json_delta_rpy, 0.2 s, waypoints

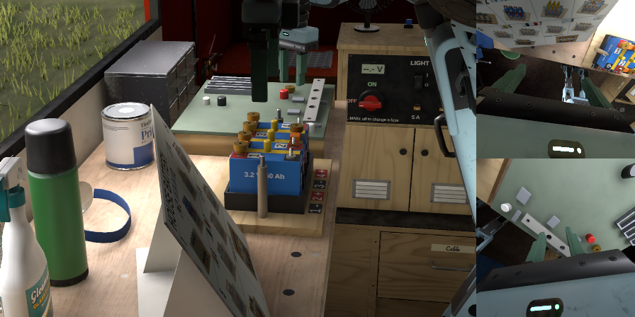R 408 -330 145, 0 1 -100, 82 -57 0, 38. L 375 339 345, 0 0 -100, 0 -100 0, 110. Base. Camera 229 1389 669, 16 -91 -39, -99 -17 -2

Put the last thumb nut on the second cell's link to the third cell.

{"right": {"position": {"x": 8.0, "y": -59.7, "z": -9.0}, "rotation": {"roll": -0.7, "pitch": -0.2, "yaw": 18.5}}, "left": {"position": {"x": 0.0, "y": 0.0, "z": -0.1}, "rotation": {"roll": 0.1, "pitch": 0.0, "yaw": 0.0}}}
